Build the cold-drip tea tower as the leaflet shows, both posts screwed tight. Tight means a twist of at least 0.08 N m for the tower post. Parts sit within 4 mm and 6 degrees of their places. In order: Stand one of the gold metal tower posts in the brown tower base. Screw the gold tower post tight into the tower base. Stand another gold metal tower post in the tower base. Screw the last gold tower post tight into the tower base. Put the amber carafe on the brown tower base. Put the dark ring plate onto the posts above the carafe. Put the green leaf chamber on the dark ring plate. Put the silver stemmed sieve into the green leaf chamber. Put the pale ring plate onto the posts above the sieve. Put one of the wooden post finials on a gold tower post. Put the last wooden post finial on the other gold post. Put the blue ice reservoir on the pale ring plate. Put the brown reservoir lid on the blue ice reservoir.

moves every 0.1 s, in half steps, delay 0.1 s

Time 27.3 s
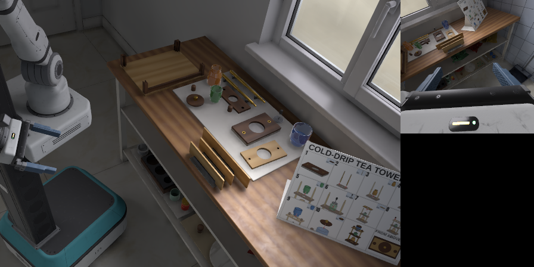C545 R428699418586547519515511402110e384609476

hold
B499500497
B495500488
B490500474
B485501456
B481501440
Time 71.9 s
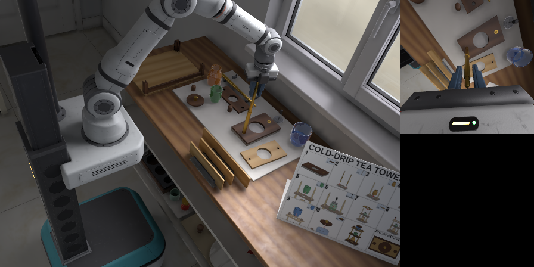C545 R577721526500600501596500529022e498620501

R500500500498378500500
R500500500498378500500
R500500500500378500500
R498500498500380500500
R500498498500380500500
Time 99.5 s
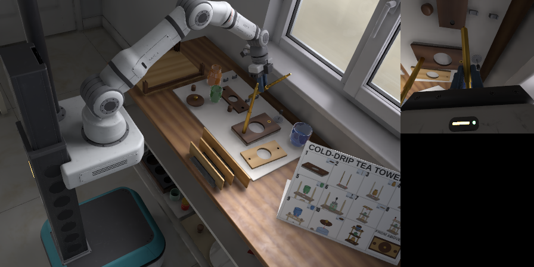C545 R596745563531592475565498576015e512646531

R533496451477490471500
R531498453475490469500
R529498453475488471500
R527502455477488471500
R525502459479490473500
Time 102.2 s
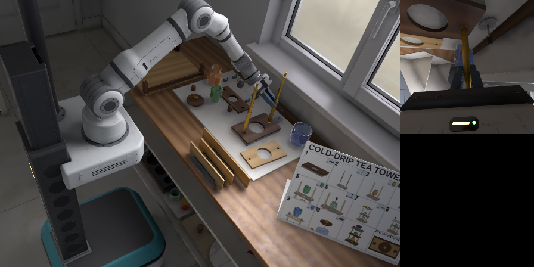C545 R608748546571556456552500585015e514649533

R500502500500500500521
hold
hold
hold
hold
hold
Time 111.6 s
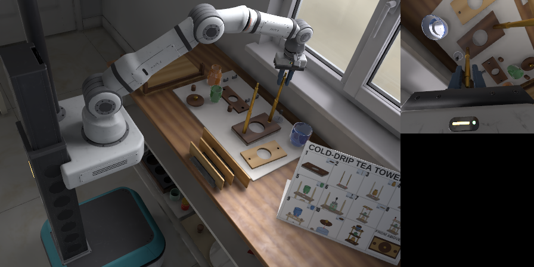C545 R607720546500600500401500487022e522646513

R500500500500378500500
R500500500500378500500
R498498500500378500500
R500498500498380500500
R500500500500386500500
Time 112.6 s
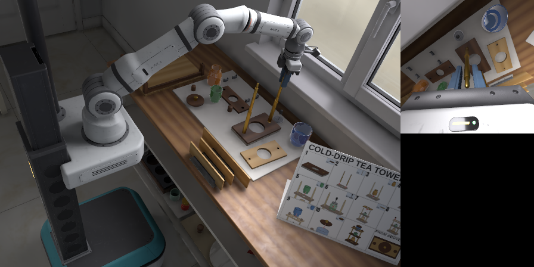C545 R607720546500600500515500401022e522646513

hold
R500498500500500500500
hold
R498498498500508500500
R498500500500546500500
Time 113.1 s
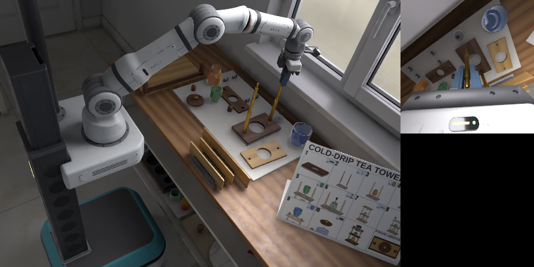C545 R607720547500600500514500401012e522646513

R498500500500590500500
R500500500500614500500
R500500500500620500500
R500500500500620500500
R500500500500622498500
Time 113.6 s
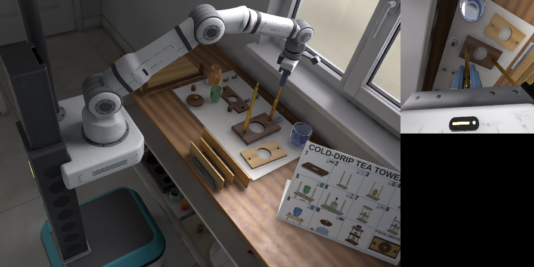C545 R607720546500600500446499416012e522646513

R500500500500622498500
R500500500500622498500
R500500500500620500500
R500500500500620500500
R500500500500620498500
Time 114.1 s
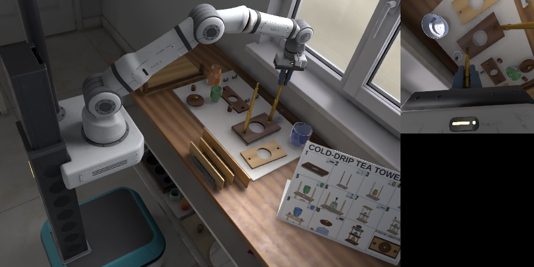C545 R607720546500600500400500504012e522646513

R500500500500622498500
R502500500500622498500
R502500500500622500500
R502500500500620498500
R502500500500620498500
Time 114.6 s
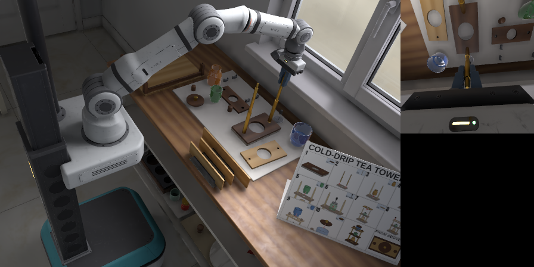C545 R607720546499600500453500588012e522646513

R502500500500620498500
R502500500500622498500
R502500500500622498500
R500500498500622498500
R500500498500620498500
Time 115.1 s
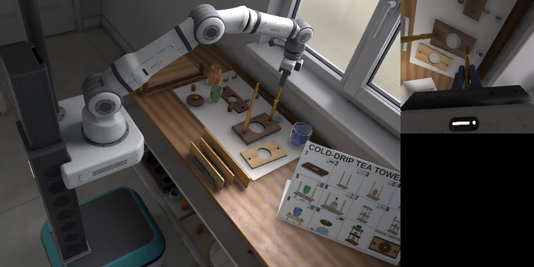C545 R607720547499600500552500585012e522646513

R500500498500620498500
R500500500500622500500
R500500500500622500500
R500500498500620500500
R500500498500620500500
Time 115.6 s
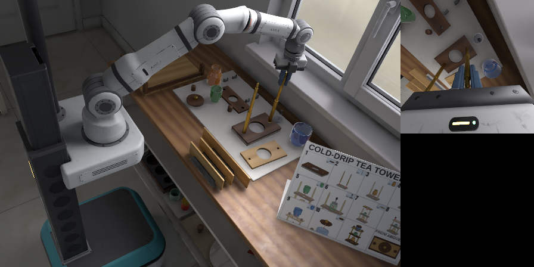C545 R607720547500600500600500498012e522646513

R500500498500622500500
R498500500500614500500
R498500500500576500500
hold
hold
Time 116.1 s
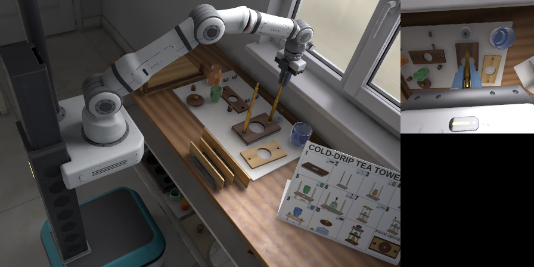C545 R607721547500600500558500418012e522646513

hold
R498500500500500500510
hold
hold
hold
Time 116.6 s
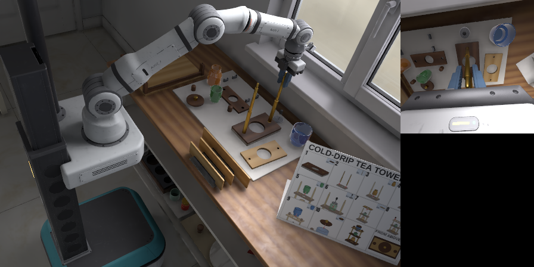C545 R607721547500600500555500417022e522646513

R500500500500474500500
R500498500500430500500
R500498500500394500500
R500498500500380500500
R500498500500380500500
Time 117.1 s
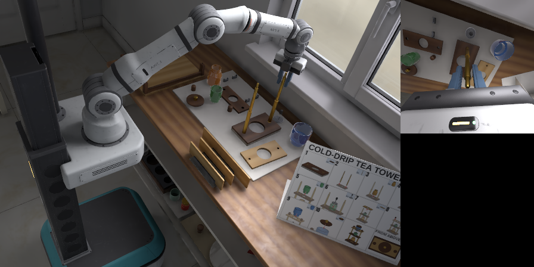C545 R607721547500600500589500454022e522646513

R500498500500380500500
R500498498500380500500
R500500498500378500500
R500500500500378500500
R500500500500378500500
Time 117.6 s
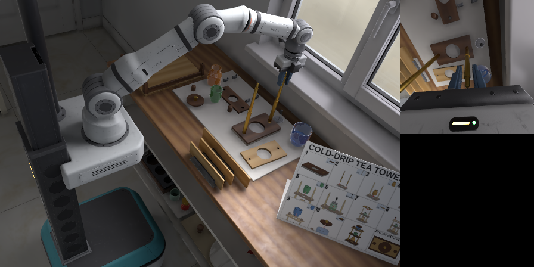C545 R607720546500600500585500553022e522646513

R500500500500380500500
R500500500498380500500
R498500500498380500500
R498498500500378500500
R500498498500378502500
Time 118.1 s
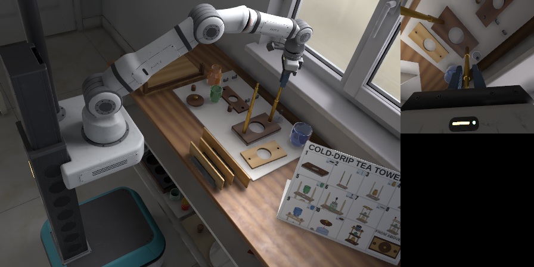C545 R607721547500600500497500600022e522646513

R500498498500380502500
R500502500498380500500
R500500500500380500500
R498498500500378500500
R500500500500378500500
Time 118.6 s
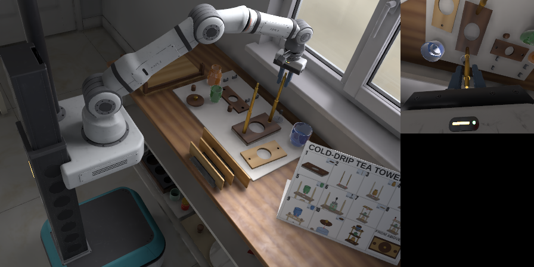C545 R607720546500600500412500548022e522646513

R500500500500378500500
R500498500500380500500
R500498500500380500500
R500500500500380500500
R500500500500378500500
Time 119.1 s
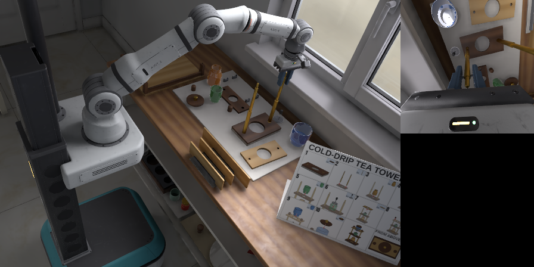C545 R607720546500600500414500448022e522646513

R500500500500378500500
R500498500500380500500
R498498500500380500500
R500500500500404500500
R500500500500448500500
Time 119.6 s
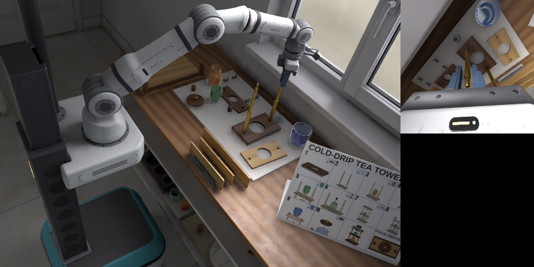C545 R607720547500600500501500400022e522646513

hold
hold
R498500498500500500500
hold
hold
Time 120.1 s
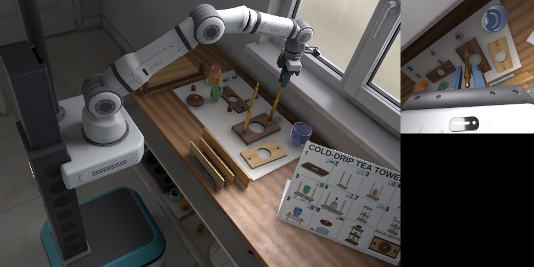C545 R607721546500600500514500401022e522646513

R500498500500500500479
hold
hold
R500500500
hold
hold
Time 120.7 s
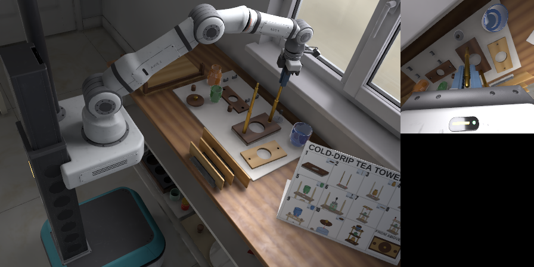C545 R607720546500600500514500401012e522646513

R500500500500508500500
R500500500500546500500
R500500500500590498500
R500502500500616498500
R500502500500620500500
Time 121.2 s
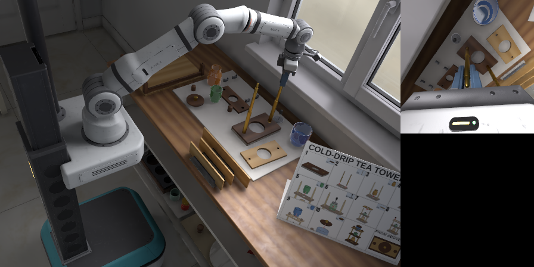C545 R607720546500600500474500403012e522646513

R500502500500620500500
R500502500500620500500
R500502500500622500500
R500502500500622500500
R500502500500620500500
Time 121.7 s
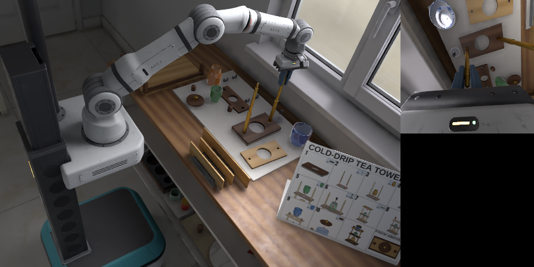C545 R607720547500600500404500473012e522646513

R500502500500620500500
R500502500500622500500
R500502500500622498500
R500502500500620498500
R500502500500620500500
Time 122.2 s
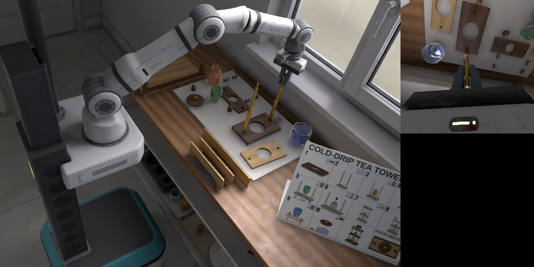C545 R607720547500600500428500570012e522646513

R500502500500622500500
R500502500500622500500
R498502500500620500500
R498502500500620498500
R500502500500620498500
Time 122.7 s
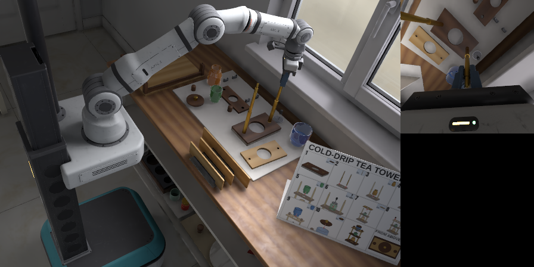C545 R607720546500600500523500597012e522646513

R500502500500622500500
R500502500500622500500
R500502500500622500500
R500502500500620498500
R500502500500620498500
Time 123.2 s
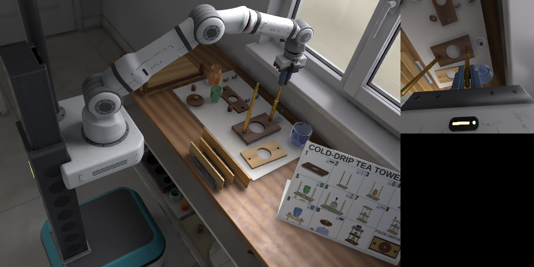C545 R607721546500600500596500528012e522646513

R500502500500620500500
R500502500500622500500
R500502500500622500500
R500502500500614498500
R500502500500574500500
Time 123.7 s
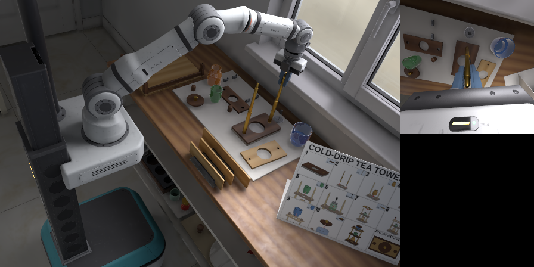C545 R607721546499600500573500432012e522646513

R500502500500532500500
hold
hold
R500502500500498500510
hold
hold
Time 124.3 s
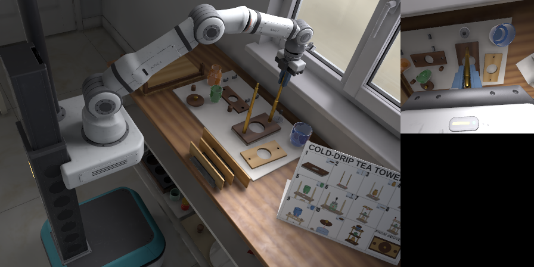C545 R607721546500600500555500417012e522646513

hold
R500498500500492500500
R500498500500454500500
R500498500500410500500
R500498500500384500500
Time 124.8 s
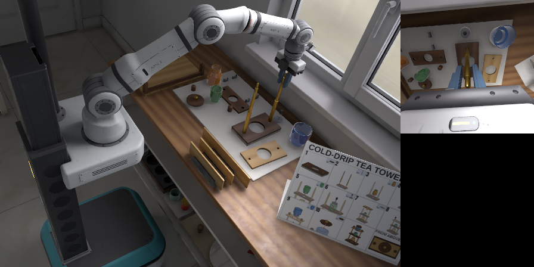C545 R607721546499600500564500423022e522646513

R500498500500380500500
R500498500500380500500
R500500500500378500500
R500498500500378500500
R498498500500380500500
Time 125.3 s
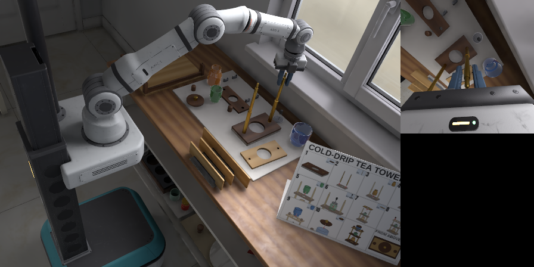C545 R607721547500600500599500515022e522646513

R500498500500380500500
R500500500500380500500
R500500500500378500500
R498500498498378500500
R498500498498378500500
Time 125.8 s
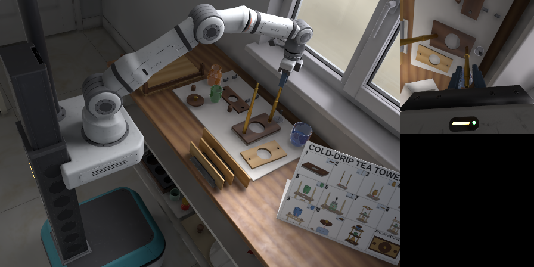C545 R607721547500600500537500593022e522646513

R500500500498380502500
R500500500500380502500
R500500500500380502500
R500498500500378500500
R500498500500378500500
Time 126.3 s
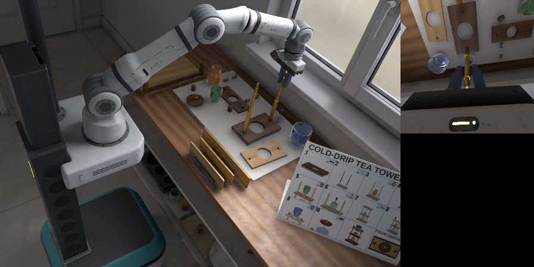C545 R607721546500600500439500579022e522646513

R500500500500378500500
R500500498500380500500
R500500500500380500500
R500498500500380500500
R498498500500378500500
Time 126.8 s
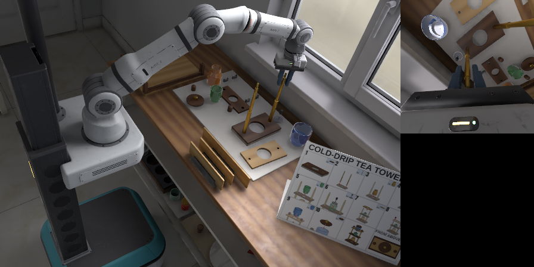C545 R607721546500600500401500487022e522646513

R500498500500378500500
R500500500500380500500
R500500500500380500500
R498500500500378500500
R500498500500386500500
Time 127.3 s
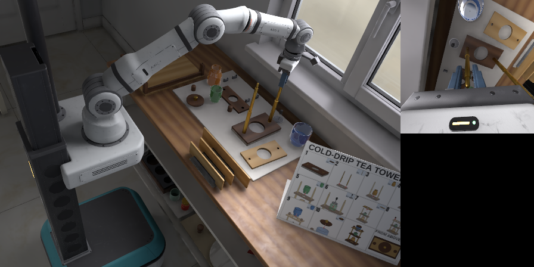C545 R607721547500600500461500408022e522646513

R500500500500426500500
R500500500500468500500
hold
hold
hold
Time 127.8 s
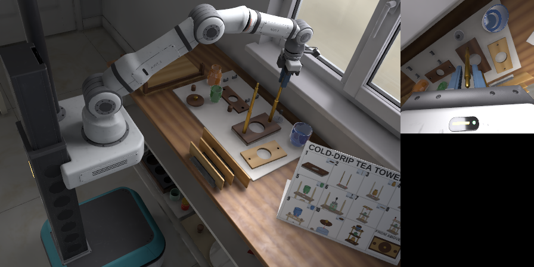C545 R607721547500600500515500401022e522646513

R500500500500502500479
hold
hold
hold
hold
hold
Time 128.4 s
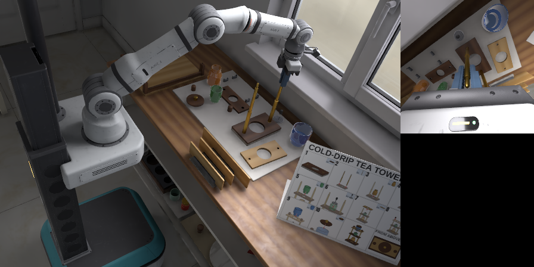C545 R607721547500600500514500401012e522646513

R500500500500524500500
R500500500500568500500
R500500500500604500500
R500502500500618500500
R500502500500622500500
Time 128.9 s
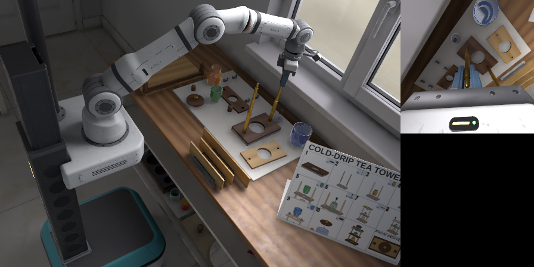C545 R607721547500600500475500403012e522646513

R500502500500622500500
R500502500500622500500
R500502500500620498500
R500502500500620498500
R500502500500622500500
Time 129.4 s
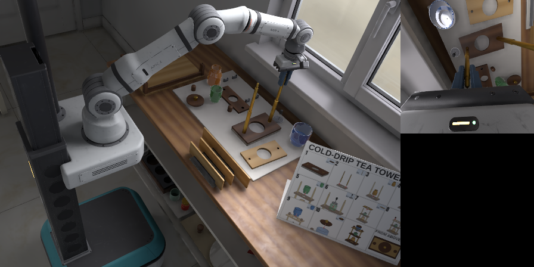C545 R607721547500600500404500473012e522646513

R500502500500622500500
R500502500500622500500
R500502500500620500500
R500502500500620500500
R500502500500622500500
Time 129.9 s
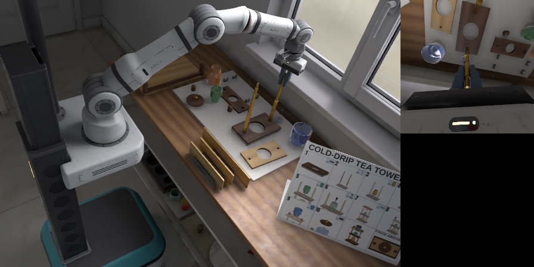C545 R607721547500600500428500569012e522646513

R500502500500622500500
R500502500500622498500
R500502500500620498500
R500502500500620498500
R500502500500622500500
